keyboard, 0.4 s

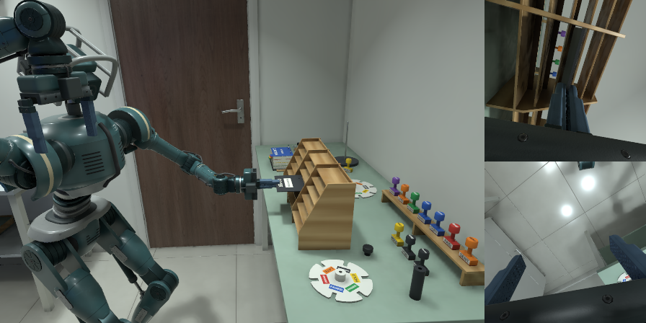R -345 147 590, 0 100 0, 33 0 94, 110. L 109 473 1074, 100 -1 -4, -1 -100 1, 2. Base. Camera 594, -1 33 94, 100 4 0

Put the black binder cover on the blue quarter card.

L> a64 r6 w33 x2
